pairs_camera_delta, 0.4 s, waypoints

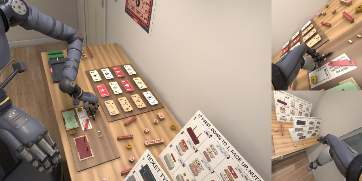R -246 148 532, -10 77 64, 92 32 -24, 96, tips 15 -12 123, 21 106 124, 4 106 125, -13 107 122, -28 104 102. L -244 115 1169, -9 77 64, -90 20 -38, 5, tips 15 -37 124, 24 -57 126, 6 -57 125, -9 -40 59, -20 -38 57. Base. Camera 882, 10 -77 -64

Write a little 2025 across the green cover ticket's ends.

R: position x=+0 y=+0 z=+0 | L: position x=+1 y=-20 z=-20 rotation rx=+1.5 ry=+1.7 rz=+2.1 grip=-5 thumb thumb_x=+2 thumb_y=-20 thumb_z=-8 index index_x=-2 index_y=+10 index_z=-4 middle middle_x=-1 middle_y=+11 middle_z=-5 ring ring_x=+0 ring_y=+0 ring_z=+0 little little_x=+1 little_y=+0 little_z=+0 | base forward=+0 left=+0 turn_left=-0.1
